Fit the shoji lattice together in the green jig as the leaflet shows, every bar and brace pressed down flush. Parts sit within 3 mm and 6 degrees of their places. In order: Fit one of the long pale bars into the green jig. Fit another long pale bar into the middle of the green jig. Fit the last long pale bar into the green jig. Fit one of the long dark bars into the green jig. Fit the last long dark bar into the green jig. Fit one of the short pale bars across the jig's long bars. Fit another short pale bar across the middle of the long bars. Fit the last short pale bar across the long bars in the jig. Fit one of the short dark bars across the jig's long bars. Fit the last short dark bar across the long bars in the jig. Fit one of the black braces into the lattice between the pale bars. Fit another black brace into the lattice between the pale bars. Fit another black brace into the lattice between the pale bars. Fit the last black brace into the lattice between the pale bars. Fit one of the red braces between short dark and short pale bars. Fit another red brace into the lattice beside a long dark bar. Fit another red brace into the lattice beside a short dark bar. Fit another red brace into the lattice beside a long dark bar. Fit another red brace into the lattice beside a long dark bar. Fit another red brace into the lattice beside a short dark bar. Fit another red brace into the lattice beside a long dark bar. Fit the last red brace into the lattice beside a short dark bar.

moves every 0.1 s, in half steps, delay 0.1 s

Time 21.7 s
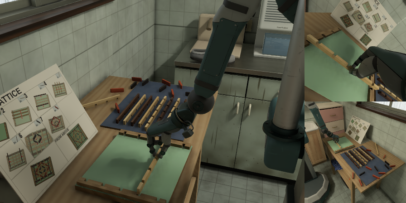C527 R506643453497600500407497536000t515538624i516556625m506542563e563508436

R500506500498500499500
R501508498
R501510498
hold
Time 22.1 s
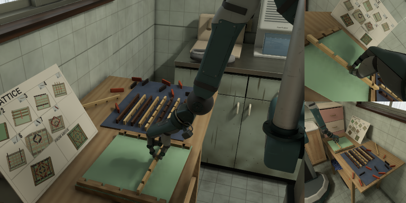C527 R506644453498600499407498537000t515538624i516556625m506542563e562509437

hold
hold
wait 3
R498502499
R498506499
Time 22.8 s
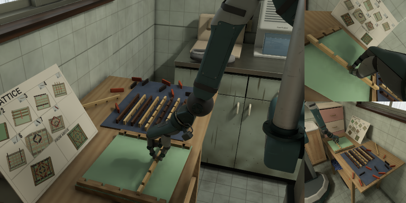C527 R506645453498600499407498537000t515538624i516556625m506542563e562509437

R500508497
R501510498
R500510500
R500508500
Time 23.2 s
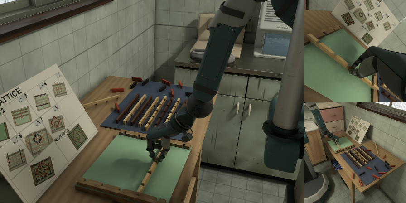C527 R506646453498600499407498537000t515538624i516556625m506542563e561511437

R500504500
hold
hold
hold
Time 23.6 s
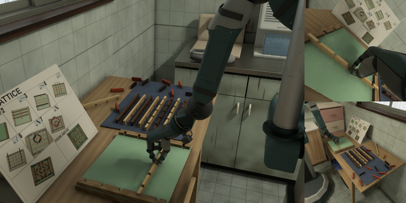C527 R506648453498600499407498537000t515538624i516556625m506542563e561512437

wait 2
Rt501504499i501495499m500499500
Rt501500500i500499500m499500500
Rt500498500i500502500m500501500
Rt500497500i500503500m500501500
hold
Rt500498500
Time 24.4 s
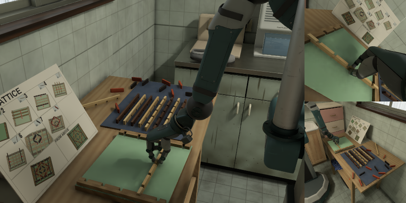C527 R506648453498600499407498537001t515535624i516560626m506543563e561512437

Rt500498500m500501504
Rm501500504
Rm501500507
hold
R500494500
